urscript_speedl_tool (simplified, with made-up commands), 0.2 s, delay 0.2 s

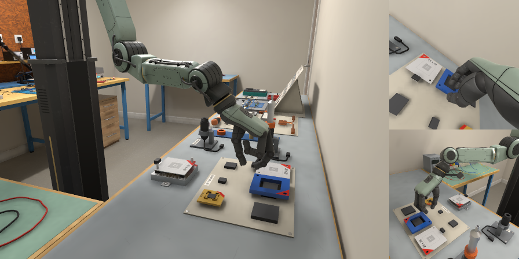R 157 304 689, 3 100 -1, 94 -3 -34, 21, tips 19 36 149, 31 76 150, 8 76 150, -13 48 79. Base. Camera 381, 0 30 96, 100 0 0

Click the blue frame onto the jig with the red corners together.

speedl(in_tool([0.004, 0.084, 0.048, 0.06, 0.00, 0.00]), a=5)
rq_move(208)
set_thumb([0.000, 0.000, 0.000])
set_index([0.000, 0.000, 0.000])
set_middle([0.000, 0.000, 0.000])
set_ring([0.000, 0.000, 0.000])
set_base([0.000, 0.000, 0.00])
